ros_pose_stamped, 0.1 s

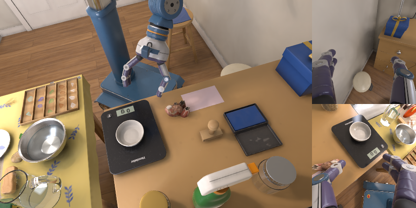R 470 -449 104, -6 -60 -80, -96 -18 21, 87, tips 0 -53 145, 12 52 146, -12 52 146. L 629 230 188, 82 -20 -53, -31 -94 -12, 126, tips 0 75 145, 12 -74 147, -12 -74 147. Camera 731 -732 556, -35 44 -82, 87 49 -11
right_pose: {position: {x: 0.4705, y: -0.4486, z: 0.1038}, orientation: {x: 0.749, y: -0.582, z: 0.167, w: 0.271}}
right_gripper: {position: 0.0875}
right_thumb: {thumb_x: 0.0000, thumb_y: -0.0529, thumb_z: 0.1455}
right_index: {index_x: 0.0115, index_y: 0.0517, index_z: 0.1465}
right_middle: {middle_x: -0.0115, middle_y: 0.0516, middle_z: 0.1464}
left_pose: {position: {x: 0.6289, y: 0.2295, z: 0.1881}, orientation: {x: 0.859, y: -0.165, z: 0.484, w: 0.026}}
left_gripper: {position: 0.1261}
left_thumb: {thumb_x: 0.0000, thumb_y: 0.0751, thumb_z: 0.1455}
left_index: {index_x: 0.0115, index_y: -0.0741, index_z: 0.1465}
left_middle: {middle_x: -0.0115, middle_y: -0.0741, middle_z: 0.1465}

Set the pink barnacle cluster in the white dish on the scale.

right_pose: {position: {x: 0.5053, y: -0.4273, z: 0.1037}, orientation: {x: 0.802, y: -0.517, z: 0.220, w: 0.201}}
right_thumb: {thumb_x: 0.0000, thumb_y: -0.0525, thumb_z: 0.1455}
right_index: {index_x: 0.0115, index_y: 0.0518, index_z: 0.1464}
right_middle: {middle_x: -0.0115, middle_y: 0.0516, middle_z: 0.1463}
left_pose: {position: {x: 0.6294, y: 0.2295, z: 0.1877}, orientation: {x: 0.859, y: -0.164, z: 0.485, w: 0.026}}
